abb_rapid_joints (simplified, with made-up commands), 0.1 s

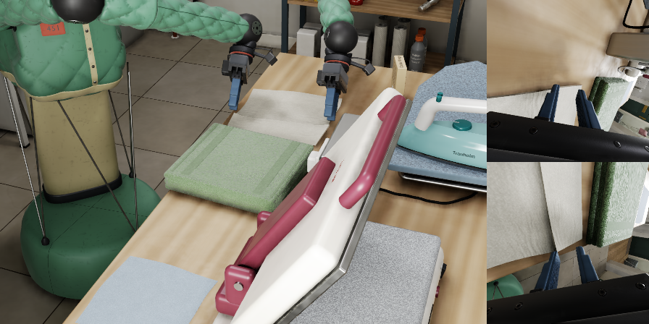R joints 110 -20 -108 94 -95 102 49, 567 339 46, 54 -43 -72, 65 -32 68, 28. L joints -35 95 28 110 108 -40 59, 727 542 46, 54 -43 -72, 49 -54 68, 28. Torso joints 490. Camera 2087 -275 957, -77 32 -56, 40 92 -2
T_ROB_R: MoveAbsJ [110.1,-19.7,-107.8,93.9,-95.4,102.2,49.0], v10, fine, tool0;
T_ROB_R: g_MoveTo 28.1;
T_ROB_L: MoveAbsJ [-34.7,95.3,27.7,109.9,107.9,-40.2,58.6], v10, fine, tool0;
T_ROB_L: g_MoveTo 28.1;
Set_torso [490.3];

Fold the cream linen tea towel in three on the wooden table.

T_ROB_R: MoveAbsJ [109.8,-20.7,-105.7,92.6,-93.2,103.1,52.1], v150, fine, tool0;
T_ROB_L: MoveAbsJ [-31.3,92.1,28.0,110.8,103.3,-46.7,64.5], v150, fine, tool0;
